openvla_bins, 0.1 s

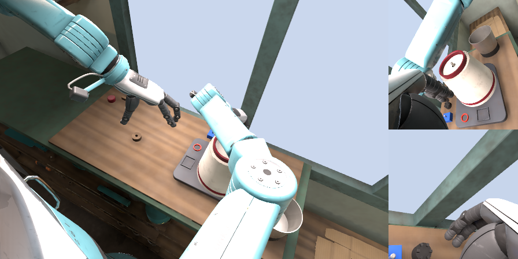R 119 12 760, -4 63 77, 92 -28 27, 37, tips 15 21 124, 24 73 125, 7 73 125. L -109 -20 558, -7 64 77, -100 0 -8, 96, tips 15 15 122, 21 -104 125, 4 -109 124. Base. Camera 657, 7 -64 -76

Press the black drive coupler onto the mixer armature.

128 128 129 128 128 128 99 128 128 128 128 128 128 128 128 128 128 128 128 128 128 128 255 128 128 128 128 128 128 128 128 128 128 128 128
